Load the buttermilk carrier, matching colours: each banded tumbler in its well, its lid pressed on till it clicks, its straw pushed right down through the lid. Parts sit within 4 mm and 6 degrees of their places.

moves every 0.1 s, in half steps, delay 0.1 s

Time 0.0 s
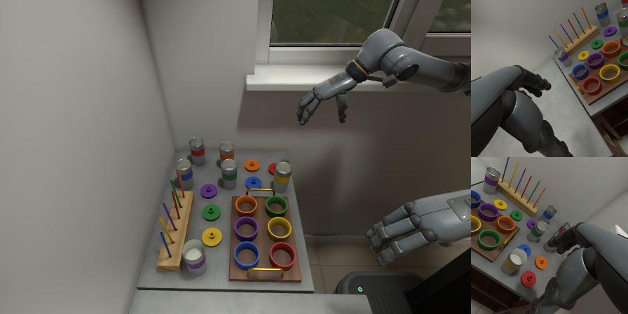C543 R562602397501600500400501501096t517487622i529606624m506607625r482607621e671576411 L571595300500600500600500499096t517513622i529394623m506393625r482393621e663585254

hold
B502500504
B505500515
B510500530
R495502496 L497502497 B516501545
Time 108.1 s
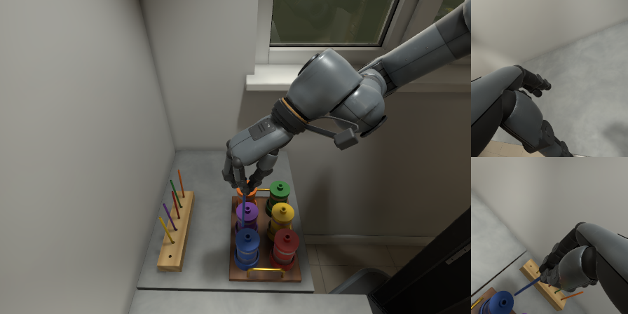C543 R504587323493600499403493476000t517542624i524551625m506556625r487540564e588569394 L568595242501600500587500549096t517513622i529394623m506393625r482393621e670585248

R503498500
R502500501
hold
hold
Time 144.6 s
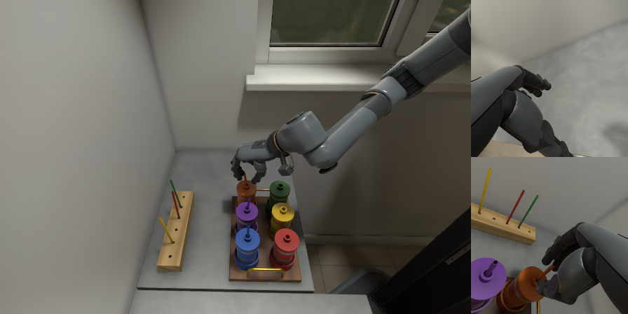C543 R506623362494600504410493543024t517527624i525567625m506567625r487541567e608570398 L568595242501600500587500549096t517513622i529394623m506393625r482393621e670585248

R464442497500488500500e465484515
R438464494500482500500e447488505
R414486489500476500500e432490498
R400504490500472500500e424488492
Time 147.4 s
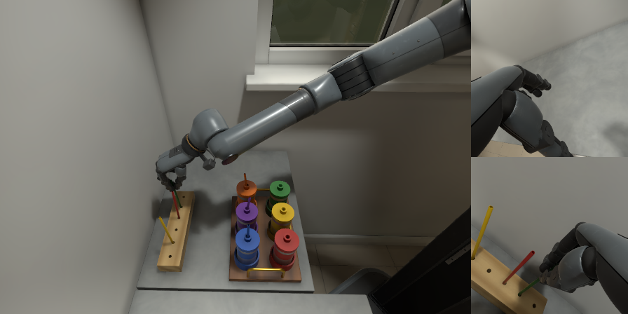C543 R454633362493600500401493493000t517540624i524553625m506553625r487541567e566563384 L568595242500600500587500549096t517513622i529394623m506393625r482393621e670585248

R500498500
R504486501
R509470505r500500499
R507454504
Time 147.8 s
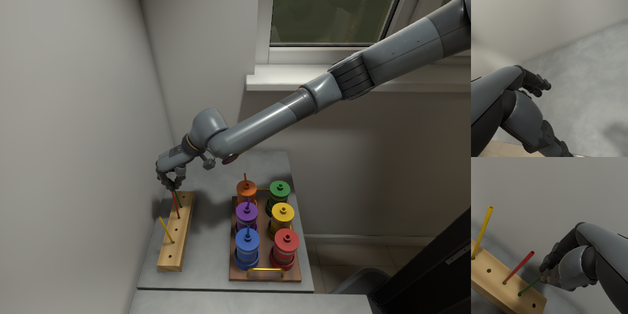C543 R454632362493600500401493493000t516542624i524552625m506553625r487541564e566563385 L568595242501600500587500549096t517513622i529394623m506393625r482393621e670585248

R506446502500498500500
R517446498500492500500
R532448495500486500500
R553448492500476500500e533464563
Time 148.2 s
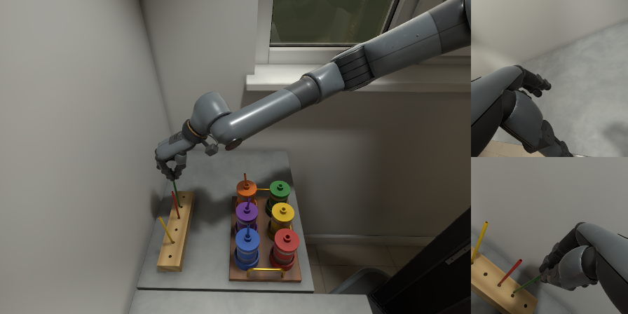C543 R457621362493600500401493490000t517543624i524551625m506553625r487541563e569560392 L568595242501600500587500549096t517513622i529394623m506393625r482393621e670585248

R571446488500468500500
R578450486498464499500
R575456487500462497500
R573460487500460497500
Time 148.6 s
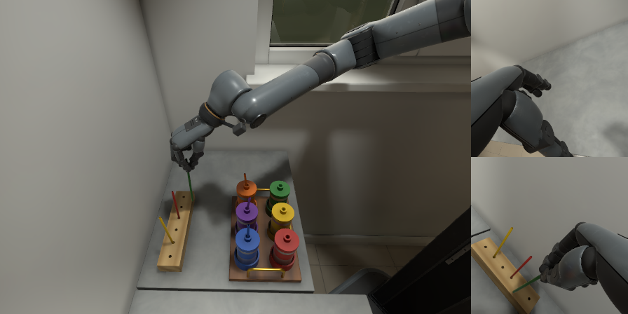C543 R470610360493600498405492470000t517543624i524551625m506553625r487541563e578551406 L568595242501600500587500549096t517513622i529394623m506393625r482393621e670585248

R570464487498460499500
R569468489500462500500
R569470492501462498500
R572470494500462497500
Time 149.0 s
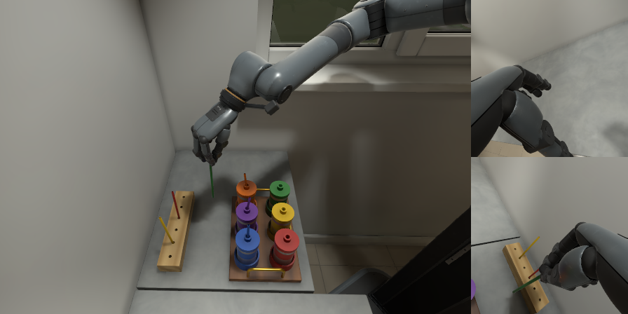C543 R486602358494600496418493444000t517543624i524551625m506553625r487541563e585537417 L568595242501600500587500549096t517513622i529394623m506393625r482393621e670585248

R572470497498462499500
R572472500498462499500
R573474505500462500500
R576474511501464498500
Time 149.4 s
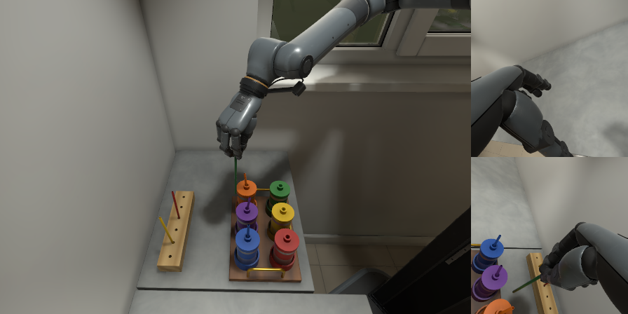C543 R502596357496600495437493423000t517543624i524551625m506553625r487541563e591524422 L568595242501600500587500549096t517513622i529394623m506393625r482393621e671585248

R580474516500464497500
R577474519498466499500
R570476518500470500500
R555482514501478498500e547520499
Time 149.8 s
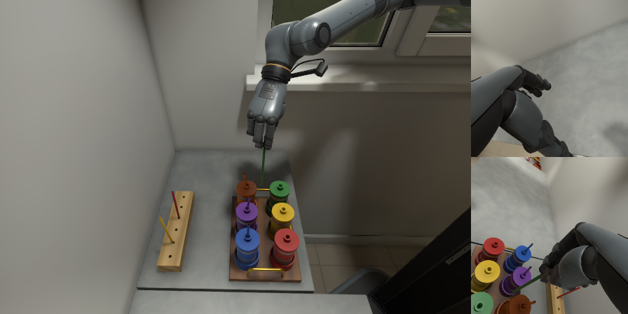C543 R518590359497600493459493409000t517543624i524551625m506553625r487541563e604524425 L568595242501600500587500549096t517513622i529394623m506393625r482393621e670585248

R540486512500486497500e538530495
R525492507500492497500e527522496
R515494504
R509498505500498500500e508510496
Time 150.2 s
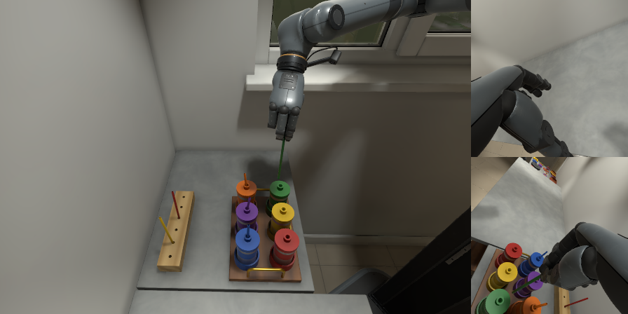C543 R528587362498600493471493405000t517543624i524551625m506553625r487541563e613529425 L568595242500600500587500549096t517513622i529394623m506393625r482393621e670585248

R506498502500498500500e509520495
R504498501e507518495
Re504516495
hold
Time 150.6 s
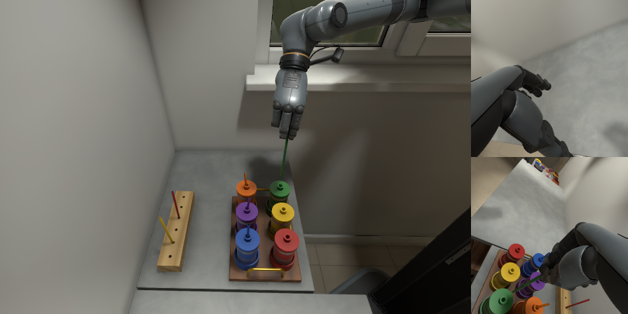C543 R530586362499600493472493404000t517543624i524551625m506553625r487541563e615532424 L568595242501600500587500549096t517513622i529394623m506393625r482393621e670585248

hold
hold
R503508503
R505518507
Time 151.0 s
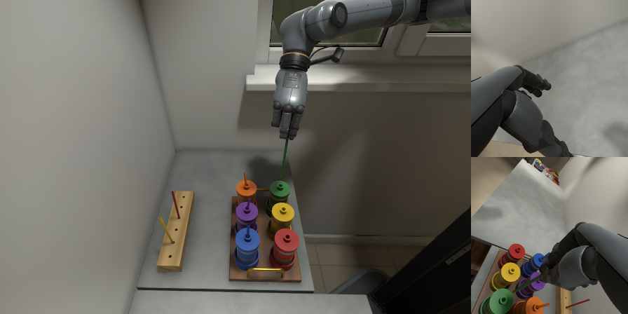C543 R530586362499600493472493404000t517543624i524551625m506553625r487541563e616533423 L568595242500600500587500549096t517513622i529394623m506393625r482393621e670586248

R505524507
R503524505
R502526504
R502528501
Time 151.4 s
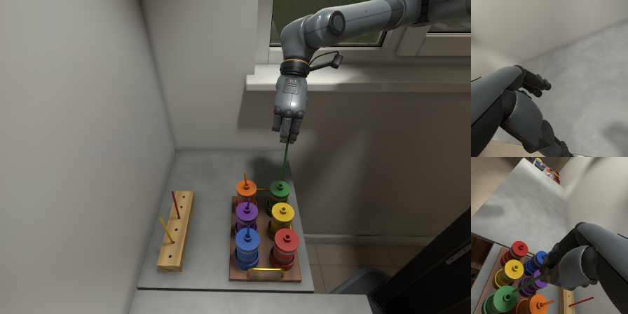C543 R531591363499600493472493404000t517543624i524551625m506553625r487541563e617534423 L568595242500600500587500549096t517513622i529394623m506393625r482393621e670586248

R500528500
R500526500
R500524500
R501522498
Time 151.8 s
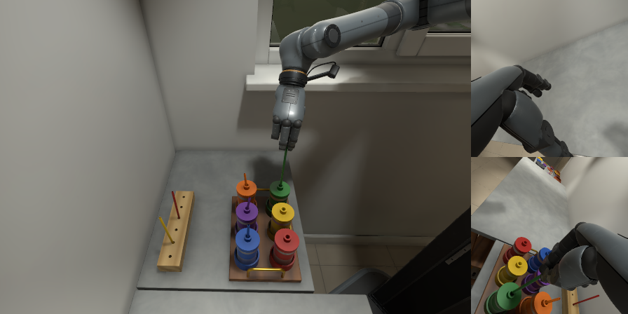C543 R531597364499600493472493404000t517543624i524551625m506553625r487541563e616536423 L568595242500600500587500549096t517513622i529394623m506393625r482393621e670586248

R501520498
R500518500
R500512500
hold
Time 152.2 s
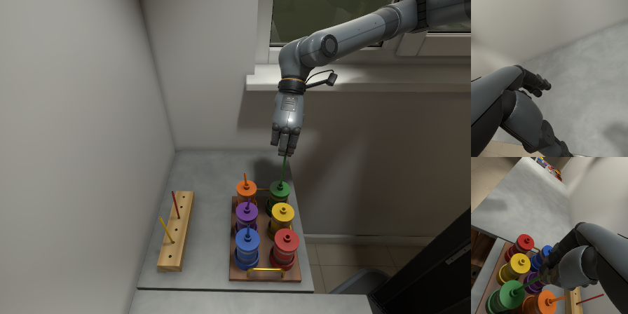C543 R531601364499600493472493404000t517543624i524551625m506553625r487541563e616537422 L568595242500600500587500549096t517513622i529394623m506393625r482393621e670586248

hold
hold
R502518501
R502542501
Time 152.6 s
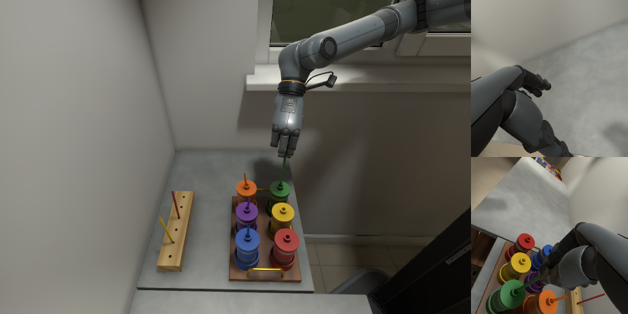C543 R531602364499600493472493404000t517543624i524551625m506553625r487541563e616537422 L568595242500600500587500549096t517513622i529394623m506393625r482393621e670586248

R502566501
R503580503
R503580503
R503572503
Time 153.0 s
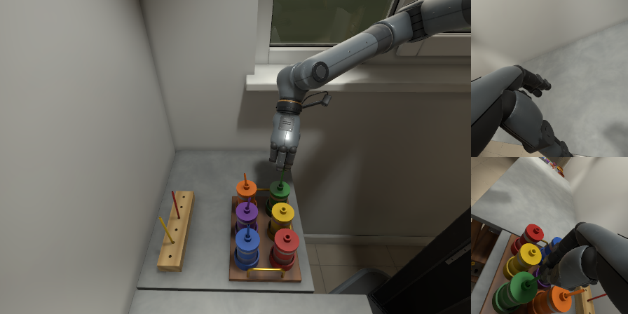C543 R532617364499600493472493404000t517543624i524551625m506553625r487541563e615542420 L568595242500600500587500549096t517513622i529394623m506393625r482393621e670586248

R503554500
R503532500
R502514501
R501504498e496496502
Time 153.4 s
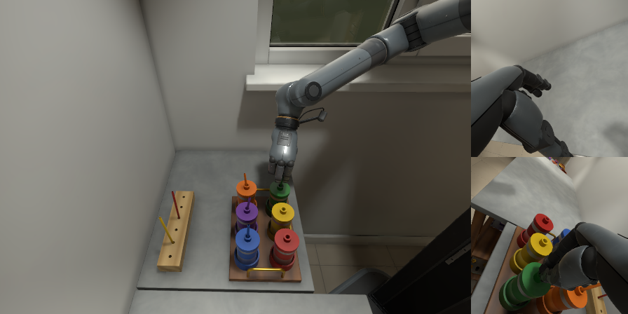C543 R532628364499600493472493404000t517543624i524551625m506552625r487541563e613547418 L568595242500600500587500549096t517513622i529394623m506393625r482393621e670586248

hold
R500500500
hold
Rt500498500i500503501m500502500r500500501
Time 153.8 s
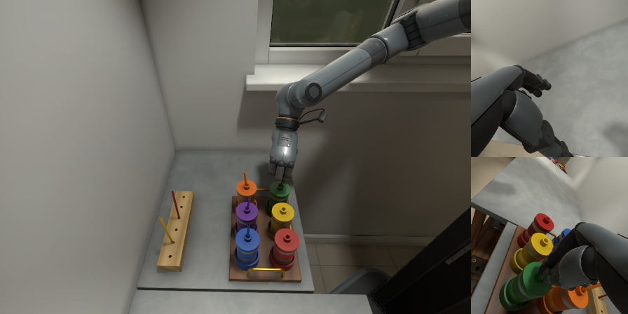C543 R532628364499600493472493404000t517543624i524551625m506552625r487541563e613546418 L568595242500600500587500549096t517513622i529394623m506393625r482393621e670585248

R500502500t500490500i501512501m500509500r500500502
R500504500t500485499i501515500m500513500r500500503
Rt500486499i501513500m500514500
R500502500t500491500i501511499m500511500
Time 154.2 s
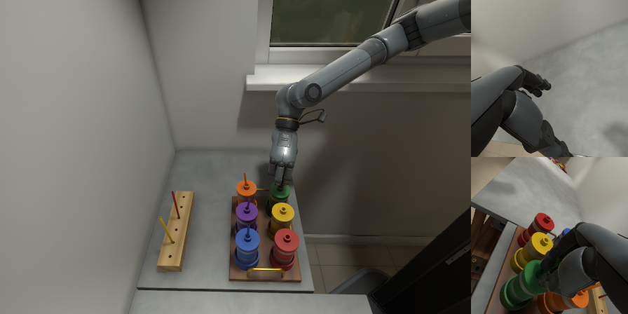C543 R532628364499600493472493404012t517533624i525562625m506561624r487541565e613546418 L568595242500600500587500549096t517513622i529394623m506393625r482393621e670585248

R500500500m500507500
R500482500i500502500m500501500
R500462500i500499500m500498500
R500452500i500498500
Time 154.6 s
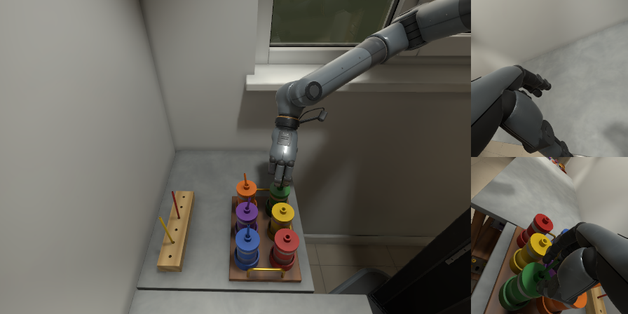C543 R532626364499600493472493404026t517527624i526569624m506569624r487541566e613546418 L568595242501600500587500549096t517513622i529394623m506393625r482393621e670585248

R498450499i500498500
R488452493500502500500
R470460486500506500500
R441466478498512499500
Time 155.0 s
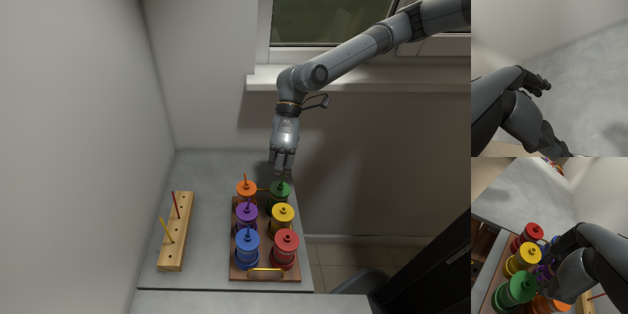C543 R530615363498600494471493405024t517527624i525567625m506567624r487541566e614542420 L568595242500600500587500549096t517513622i529394623m506393625r482393621e670585248

R415472475498516499500
R401488476500518500500
R396502479500520500500
R393512482500524500500
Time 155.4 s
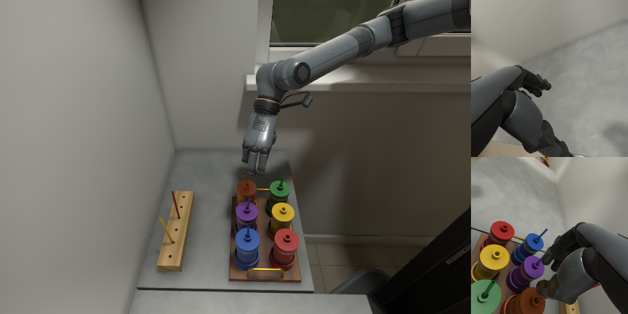C543 R512611358499600494459494409024t517527624i525567625m506567624r487541566e601544418 L568595242500600500587500549096t517513622i529394623m506393625r482393621e670585248

R393518485500526503500
R395522487500524503500
R395524489500524503500
R394522488500524500500
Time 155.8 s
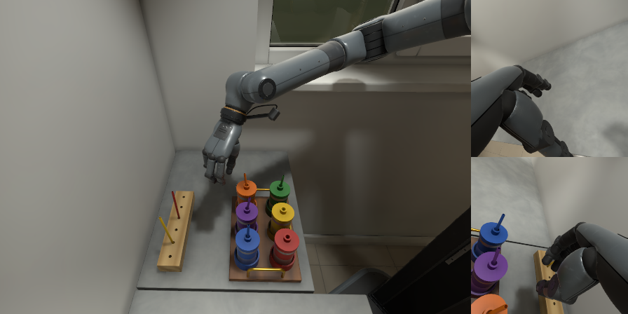C543 R488615355497600494444494418024t517527624i525567625m506567624r487541566e585550410 L568595242500600500587500549096t517513622i529394623m506393625r482393621e670585248

R395522487500522500500
R399522488500520503500
R408520489500516503500
R429516492502512501500
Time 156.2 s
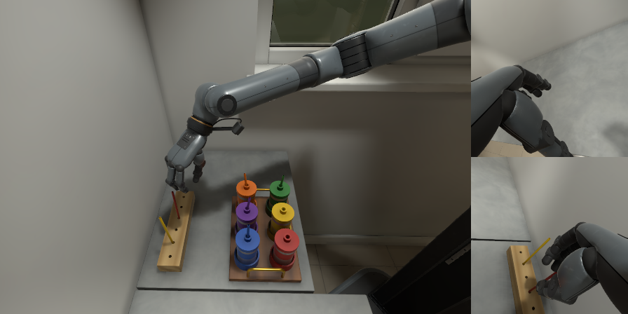C543 R466620352497600494431494427024t517527624i525567625m506567624r487541566e569555396 L568595242500600500587500549096t517513622i529394623m506393625r482393621e670585248

R454512493502508501500
R480506496
R496502499
hold
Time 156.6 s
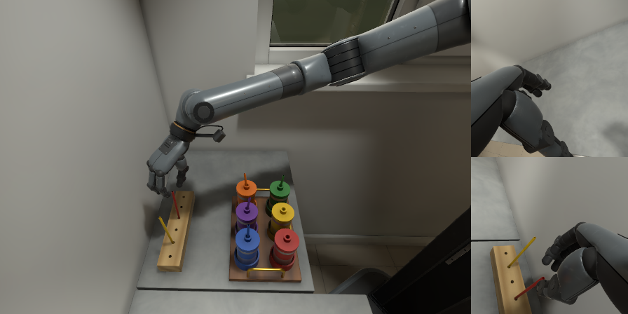C543 R457621351496600495428494431024t517527624i525567625m506567624r487541566e560555387 L568595242501600500587500549096t517513622i529394623m506393625r482393621e670585248

hold
R499512502t500503500i500498500m500498500
R497526503500500503500t500506500i500496500m500496500
R497538503i500495500m500495500
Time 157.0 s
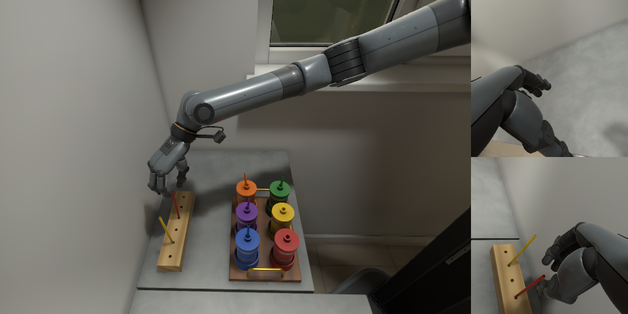C543 R457623352496600495428493431022t517528624i525566625m506566624r487541566e560555386 L568595242500600500587500549096t517513622i529394623m506393625r482393621e670585248

R497542503t500505500i500495500m500495500
R499536502t500505500i500495500m500495500
R500528500t500505500i500495500m500495500
R499516502t500505500i500495500m500495500
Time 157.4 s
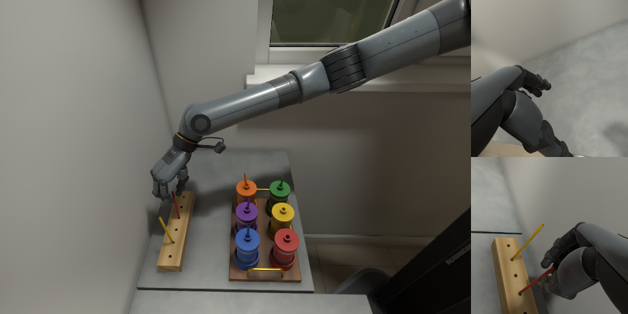C543 R456631352495600495428493431009t517534624i525560625m506560624r487541566e558557382 L568595242500600500587500549096t517513622i529394623m506393625r482393621e670585248

Rt500505500i500495500m500495500
Rt500505500i500495500m500495500
Rt500505500i500495500m500495500
Rt500504499i500498500m500499500
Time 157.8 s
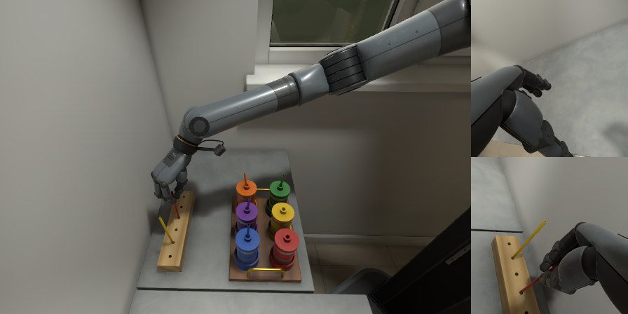C543 R456633352495600495428493431000t517540624i524555625m506554625r487541566e558557380 L568595242500600500587500549096t517513622i529394623m506393625r482393621e670585248

Ri500499499m500500499r500500499
R500498500t501505498i500497499m500498499r500500498
R497484503
R495470506r500500498
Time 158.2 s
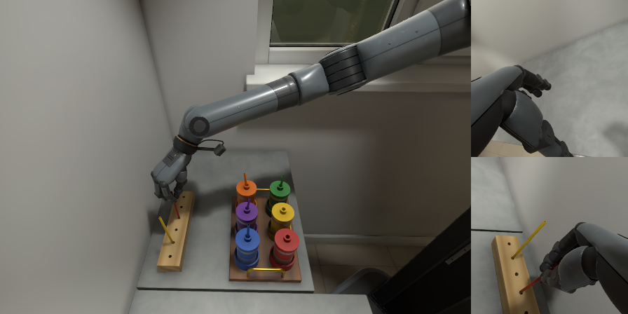C543 R456632352495600495428493431000t517542623i524554625m506554624r487541565e558557380 L568595242501600500587500549096t517513622i529394623m506393625r482393621e670585248

R495456506
R500448503500498500500
R514448496500494500500
R530450488500490500500
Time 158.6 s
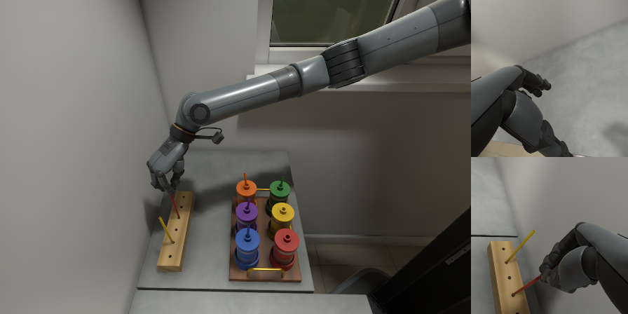C543 R456623353494600495429493430000t517543623i524552625m506553624r487541563e559555385 L568595242501600500587500549096t517513622i529394623m506393625r482393621e670585248

R553452476500484497500e532486552
R572450468498478499500
R583454465500472500500
R588456461500468500500
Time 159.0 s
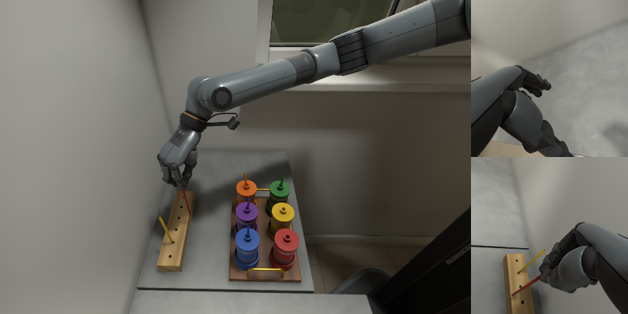C543 R468612348495600494439493421000t517543623i524552625m506553624r487541563e566553396 L568595242501600500587500549096t517513622i529394623m506393625r482393621e670585248

R590456460500466497500
R590458460500464497500
R588458458498464499500
R588458458498464499500
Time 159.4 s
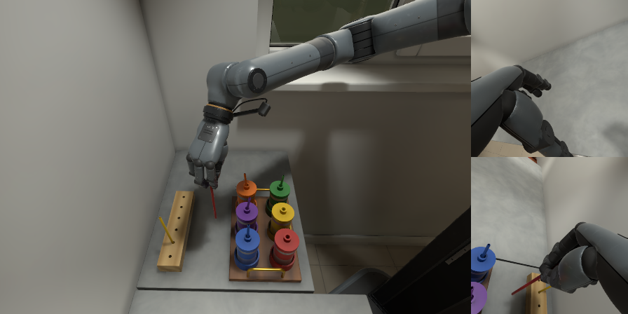C543 R488603339497600494461493408000t517543623i524552625m506552624r487541563e574549405 L568595242501600500587500549096t517513622i529394623m506393625r482393621e670585248

R590460460500464497500
R590462462500464497500
R590464462498466499500
R590466462498470499500
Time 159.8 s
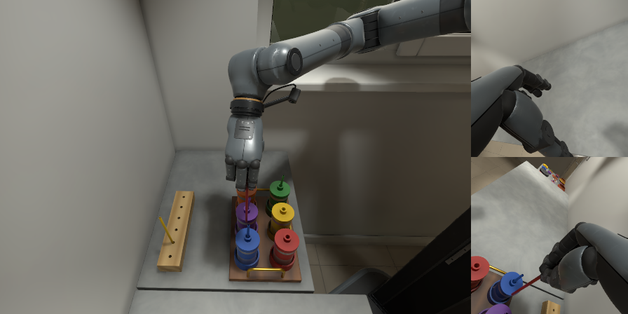C543 R507594331499600493486493401000t517543623i524552625m506552624r487541563e579545410 L568595242501600500587500549096t517513622i529394623m506393625r482393621e670585248

R582470466500476497500
R567476472500480497500
R546482478498486499500
R533488485498492499500
